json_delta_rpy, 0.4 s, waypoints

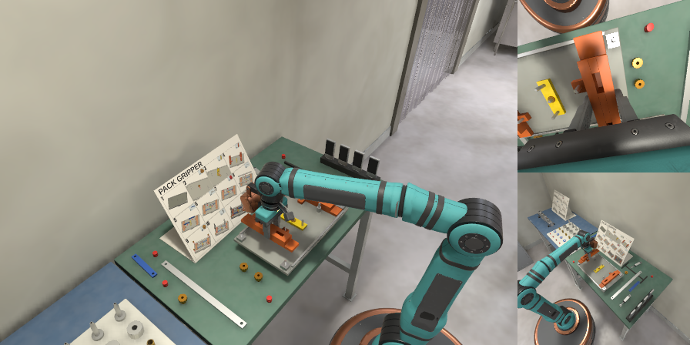R 532 138 145, 0 0 -100, 0 100 0, 40. Base. Camera -21 850 1130, 50 -59 -63, -77 -63 -2

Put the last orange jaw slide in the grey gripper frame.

{"arm": {"position": {"x": -2.6, "y": 7.2, "z": -13.1}, "rotation": {"roll": 0.0, "pitch": -0.2, "yaw": -0.1}, "grip": 0.23}, "base": {"forward": -0.2, "left": 0.1, "turn_left": 0.0}}
